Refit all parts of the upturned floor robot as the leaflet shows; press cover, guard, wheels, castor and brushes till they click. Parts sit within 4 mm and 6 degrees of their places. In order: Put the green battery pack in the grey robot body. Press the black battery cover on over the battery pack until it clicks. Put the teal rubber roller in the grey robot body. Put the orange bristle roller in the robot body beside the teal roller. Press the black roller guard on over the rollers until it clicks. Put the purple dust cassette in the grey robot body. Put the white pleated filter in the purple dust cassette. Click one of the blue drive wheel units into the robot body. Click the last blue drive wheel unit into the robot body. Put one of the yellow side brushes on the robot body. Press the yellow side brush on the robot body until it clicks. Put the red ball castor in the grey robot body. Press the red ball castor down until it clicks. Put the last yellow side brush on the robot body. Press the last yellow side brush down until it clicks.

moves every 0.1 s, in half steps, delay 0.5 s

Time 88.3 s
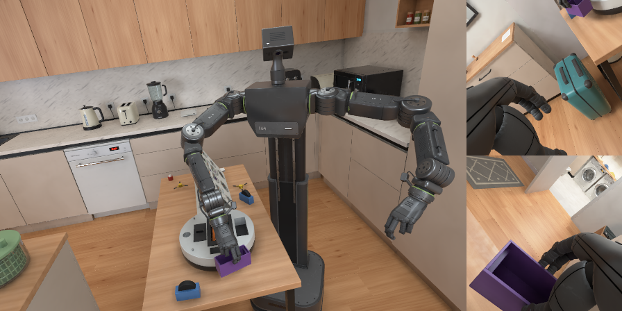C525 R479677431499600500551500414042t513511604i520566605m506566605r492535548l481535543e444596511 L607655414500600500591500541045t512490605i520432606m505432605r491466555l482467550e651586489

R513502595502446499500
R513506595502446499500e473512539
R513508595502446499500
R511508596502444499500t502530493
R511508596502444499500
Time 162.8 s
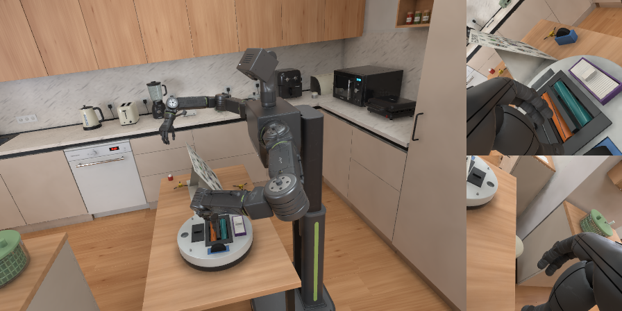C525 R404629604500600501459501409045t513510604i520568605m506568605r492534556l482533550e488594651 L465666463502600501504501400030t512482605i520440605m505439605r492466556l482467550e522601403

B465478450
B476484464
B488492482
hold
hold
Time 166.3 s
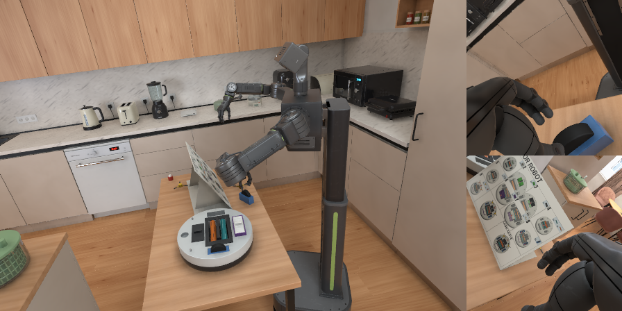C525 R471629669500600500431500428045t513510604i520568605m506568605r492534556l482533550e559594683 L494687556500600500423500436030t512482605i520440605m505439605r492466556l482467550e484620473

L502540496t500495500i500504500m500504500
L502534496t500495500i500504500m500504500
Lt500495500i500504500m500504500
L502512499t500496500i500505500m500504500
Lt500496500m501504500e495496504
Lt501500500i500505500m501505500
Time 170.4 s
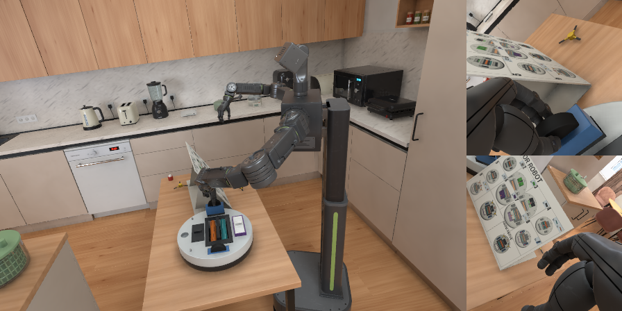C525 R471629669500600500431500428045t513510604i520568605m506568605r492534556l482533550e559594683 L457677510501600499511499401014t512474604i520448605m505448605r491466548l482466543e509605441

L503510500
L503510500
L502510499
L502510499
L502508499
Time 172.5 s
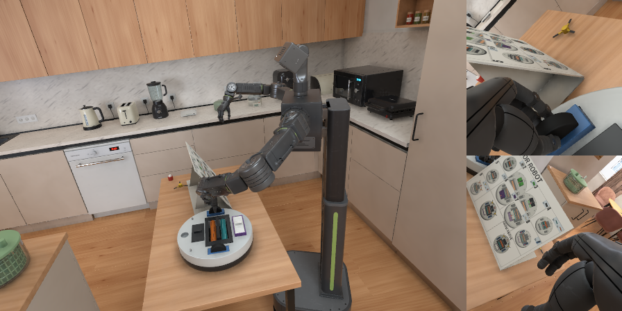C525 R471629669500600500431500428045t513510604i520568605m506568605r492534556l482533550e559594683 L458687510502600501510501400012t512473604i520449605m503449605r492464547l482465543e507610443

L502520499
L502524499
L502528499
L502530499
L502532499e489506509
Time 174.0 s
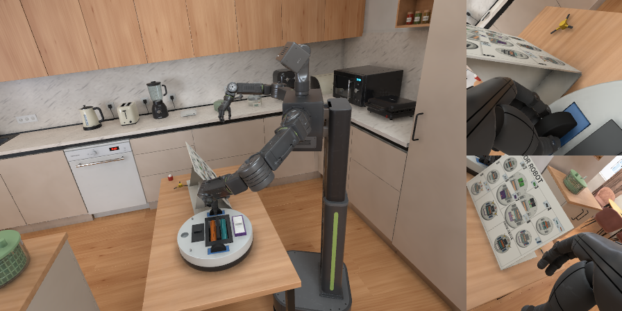C525 R472629669500600500431500428045t513510604i520568605m506568605r492534556l482533550e558594683 L458690510501600501510500401012t512474604i519450605m503450603r492464547l482465543e505610444

L502494499
hold
L502496499
Lt504469486m501513494
hold
hold
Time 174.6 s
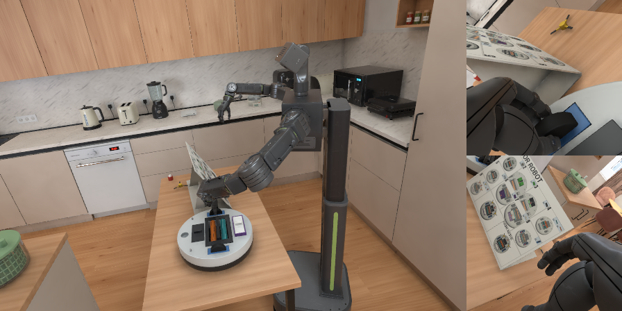C525 R471629669500600500431500428045t513510604i520568605m506568605r492534556l482533550e558594683 L457690510502600500510500401012t512474604i519449605m503449604r492464547l482465543e506610444

Lt501483494i499508497m499507497
Lt499500500i500501500m499500500
Lt500501500i500499500m499499500
Lt500501500i500499500m500499500
Lt500501499i500498499m500498499
Lt500502500i500497500m500498500
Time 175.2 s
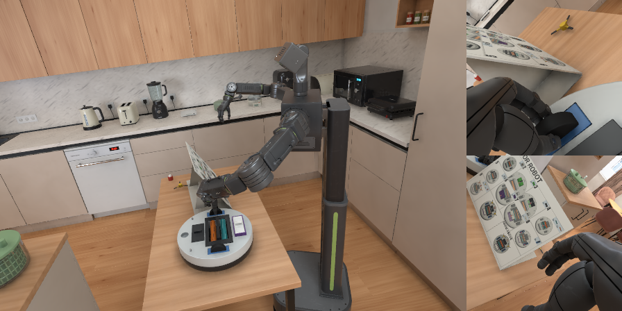C525 R471628669500600500431500428045t513510604i520568605m506568605r492534556l482533550e559594683 L457689510502600501510500401013t513474604i520449605m505449604r492464547l482465543e506610444

Lt500502499m500498500
Lt500502500r500500501l500500501
L503490500i500499500
L503470500m501499501r500502505l500501504
L515454505500504500500t500505501i500494500m501493501r500501503l500501503
L536448517500508500500t500507501i500492500m501492501r500502504
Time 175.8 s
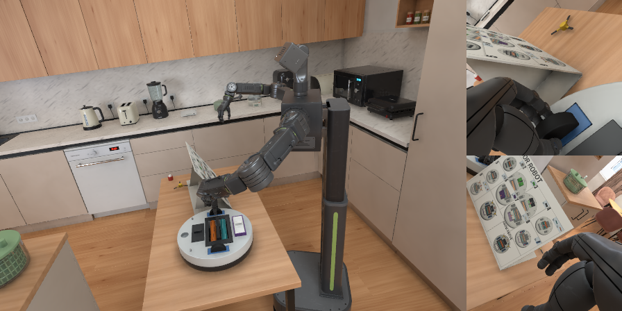C525 R471629669500600500431500428045t513510604i520568605m506568605r492534556l482533550e559594683 L457689510502600500510500401020t513478604i520445605m504445604r492464547l482465543e506610444

L560458536500516500500t500506500m500493500r500501503l500500501
L578476554500524500500l500500501
L588494575500532500500r500500502l500500501
L588508596500540500500r500500502l501501503
L578516615501546502500
L561520629501548502500e422538575
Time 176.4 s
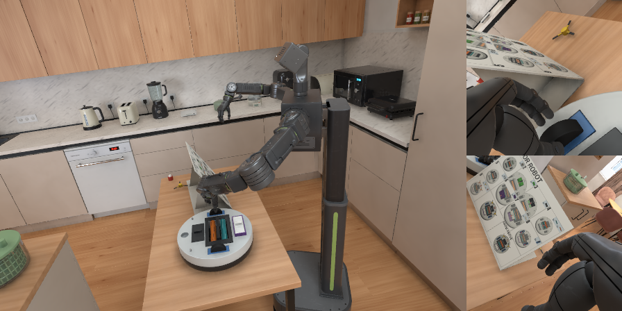C525 R471629669500600500431500428045t513510604i520568605m506568605r492534556l482533550e559594683 L459684511502600500509500400031t512482605i520439606m505439605r492466552l482466547e507608442

L547520640501550502500e411542596
L533520646501550502500e406544615
L525518648501550502500e410542628
L522516648501548502500e419540639
L523514646500546500500e430538645
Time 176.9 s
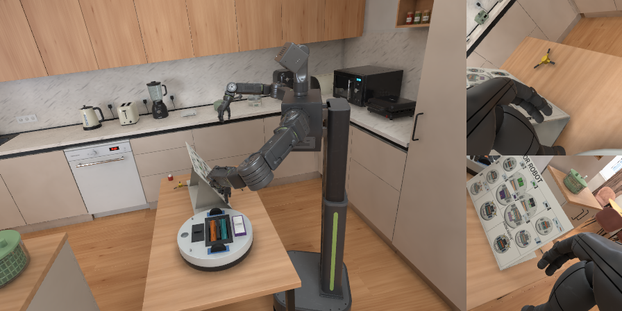C525 R471628669500600500431500428045t513510604i520568605m506568605r492534556l482533550e558594683 L474682525501600500488500401037t512485604i520436605m505436605r492467555l482467550e505609444

L523512646501544502500e442534650
L524512641501542502500
L526514634501540502500
L527518620501536502500
L525522603501530502500
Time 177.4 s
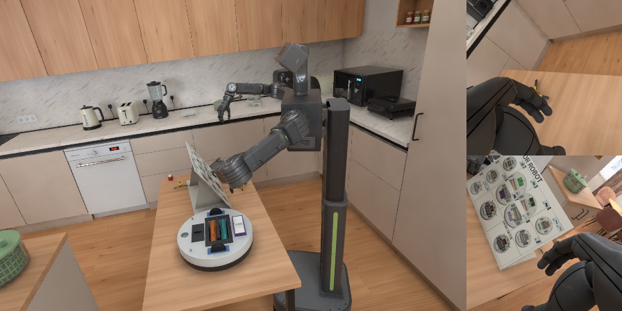C525 R471629669500600500431500428045t513510604i520568605m506568605r492534556l482533550e559594683 L480686552500600500457500410037t512485604i520436605m505436605r492467556l482467550e488617465

L522528584503524500500
L517534562503518500500
L511532541
L507524520
hold
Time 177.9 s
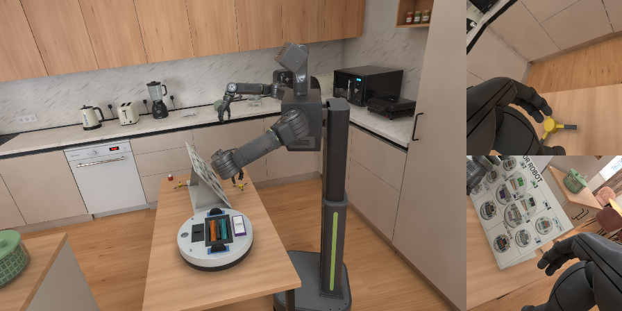C525 R471629669500600500431500428045t513510604i520568605m506568605r492534556l482533550e559594683 L485690581500600499432499427037t512485604i520436605m505436605r492467556l482467550e479625498

hold
hold
hold
hold
hold
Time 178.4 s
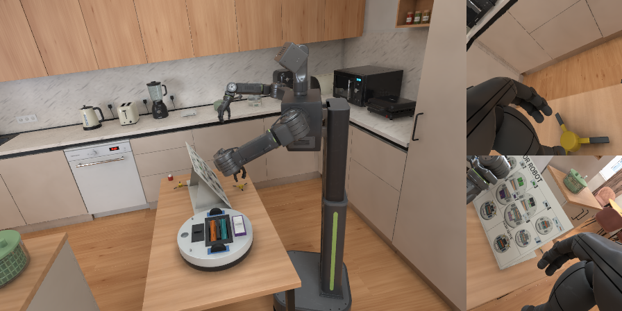C525 R471629669500600500431500428045t513510604i520568605m506568605r492534556l482533550e559594683 L487695591500600500425500434037t512485604i520436605m505436605r492467556l482467550e481629508

hold
L502498496
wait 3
L500514497e501502510
L500532497498502501500
L500544497
L500546497t500497500i500503500m500503500
L502540496500500500500t500495500i500505500m500505500
L502532496i500505500
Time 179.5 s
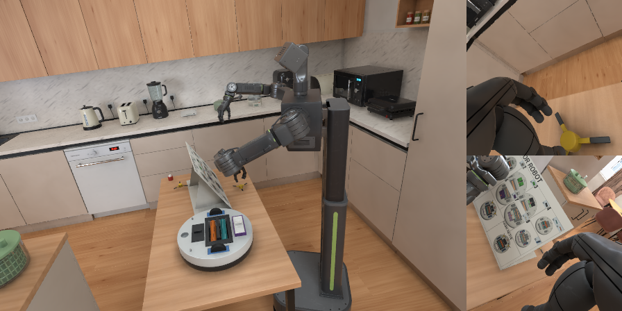C525 R471629669500600500431500428045t513510604i520568605m506568605r492534556l482533550e559594683 L487696591500600500425500434037t512486604i520436605m505436605r492467556l482467550e481629508

L502522496t500496500i500506500m500505500
Lt500496500i500506500m500505500
L502504499t500496500i500506500m500505500
Lt500496500i500506500m500505500
Lt500496500i500506500m500505500
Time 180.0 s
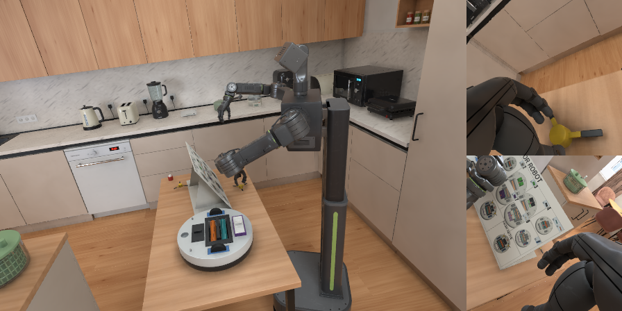C525 R471629669500600500431500428045t513510604i520568605m506568605r492534556l482533550e559594683 L487703591500600500425500434030t512482604i520439605m505439605r492467556l482467550e483633511

Lt500501500i500501500m500505500
Lt500497499i499503499m500501499
Lt501492498i499504498m500501499r500499499l500500499
L502496496t501486497i499506498m500503498r500500497l500500498
L501484486500498500500l501500498
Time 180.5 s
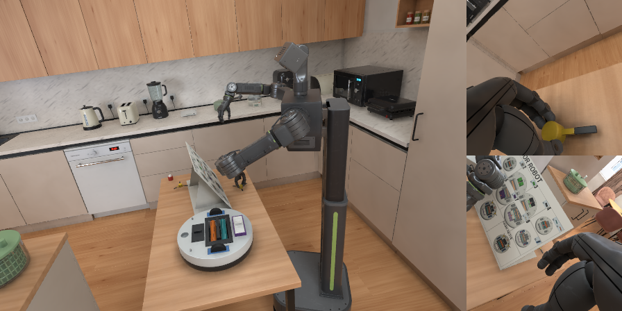C525 R471629669500600500431500428045t513510604i520568605m506568605r492534556l482533550e559594683 L487706591500600500425500434019t512478605i520447606m505446605r492467556l482467550e483634511

L501468473500496500500i499507498m500504498l501500498
L501454452500492500500m500505498r500500498l501500498
L502448432500488500500t502489497r500500498l500500498
L499446411500484500500t502488497r500500498l500500498e488460397
L499444395500480500500i498508498r500500498l500500498e495454380
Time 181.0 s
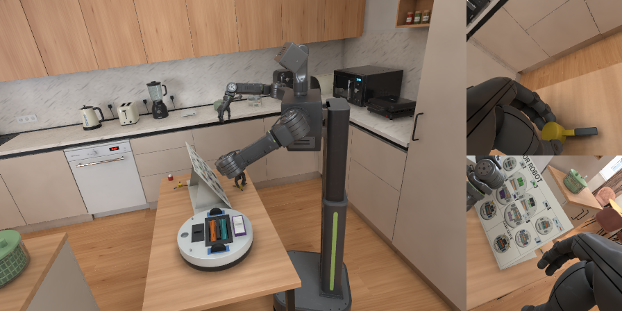C525 R471629669500600500431500428045t513510604i520568605m506568605r492534556l482533550e559594683 L487706591500600500425500434017t512477604i520448606m505448605r492466554l482467549e483633510

L498444378500476500500r500500498e506450366
L496444366500474500500r500500498l500499498e520450358
L493448361499470498500e535450354
L489450356499470498500e549450355
L485454354499468498500r500499499l500499499e561450360
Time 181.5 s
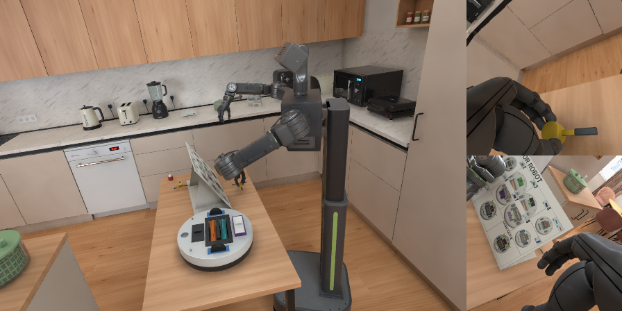C525 R471629669500600500431500428045t513510604i520568605m506568605r492534556l482533550e559594683 L487697580499600500429499429016t512477605i520448606m505448605r492467551l482467546e481627495

L481456353499466498500e574450365
L475460352499464498500e581450377
L468464353499462498500e588450387
L460470355499460498500r499499499l500499500
L454474358499456498500
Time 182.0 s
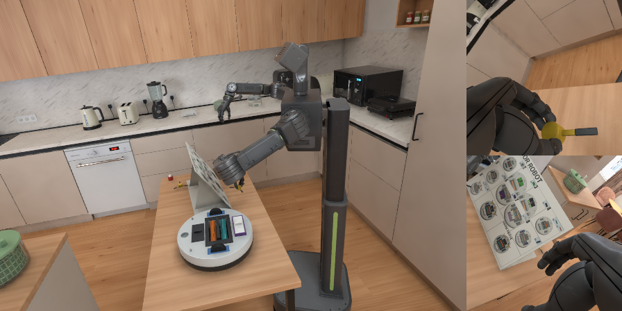C525 R471629669500600500431500428045t513510604i520568605m506568605r492534556l482533550e559594683 L485687556499600500443499418016t512477605i520448606m505448605r492467549l482466544e487618467

L445478360500454500500
L439484362500452500500
L432488363500452500500r500499500
L428492364497450500500
L423494368497450500500
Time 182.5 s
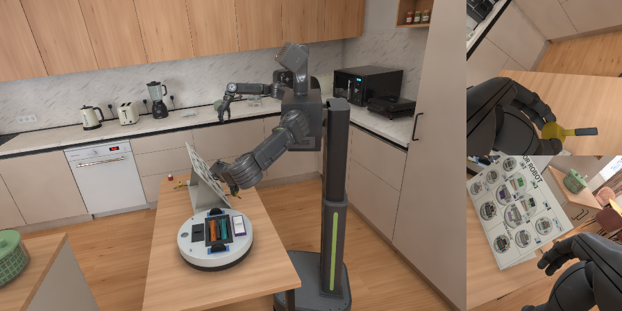C525 R471629669500600500431500428045t513510604i520568605m506568605r492534556l482533550e559594683 L480681531500600500462500407016t512477605i520448606m505448605r492466548l482465543e500610449

L422498369497448500500
L420500371498448501500
L420500371498448501500
L422500369498450501500
L424500373498450501500
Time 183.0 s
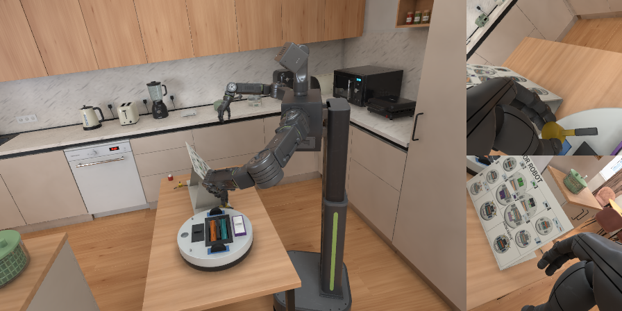C525 R471629669500600500431500428045t513510604i520568605m506568605r492534556l482533550e559594683 L468678505501600500492500400016t512477605i520448606m505448605r491465547l482465543e514604437

L428504377498452501500
L433506386498456501500
L442512397498462501500e476508512
L451516413500466500500
L462526432498474501500
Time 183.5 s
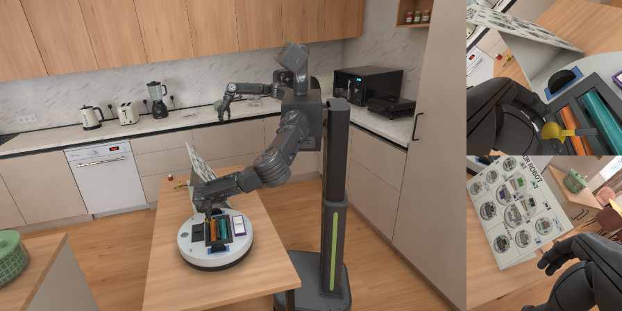C525 R471629669500600500431500428045t513510604i520568605m506568605r492534556l482533550e559594683 L453678481501600500526499403016t512477605i520448606m505448605r491464547l482465543e519602435

L472530450498480501500
L485526471
L493516485
hold
hold
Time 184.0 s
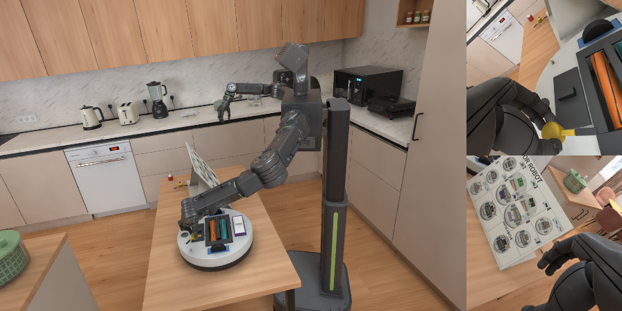C525 R471628669500600500431500428045t513510604i520568605m506568605r492534556l482533550e559594683 L439680458502600500554500416016t512477605i520448606m505448605r491464547l482465543e515604437

hold
hold
hold
hold
L503498503
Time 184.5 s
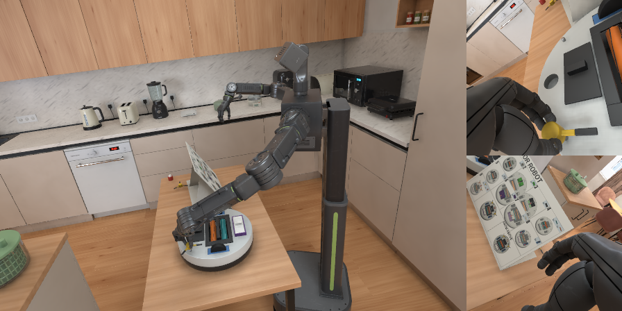C525 R471629669500600500431500428045t513510604i520568605m506568605r492534556l482533550e559594683 L436684453501600500559499419016t512477605i520448606m505448605r491464547l482465543e513606439

hold
L503498503
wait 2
L503504500505498496500
L503510500508498493500
L504514502508498493500
L503514500
L503512500
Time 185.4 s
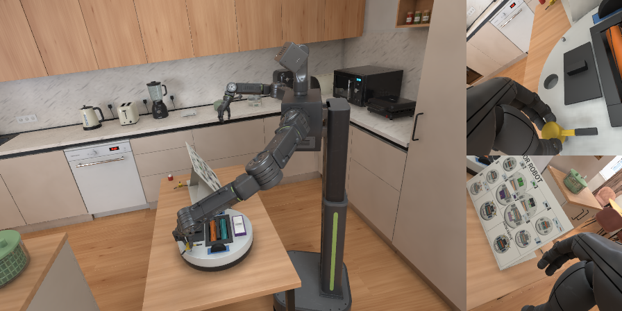C525 R471629669500600500431500428045t513510604i520568605m506568605r492534556l482533550e559594683 L436684453501600500559499419016t512477605i520448606m505448605r491464547l482465543e513606439

L503512500
hold
hold
hold
hold
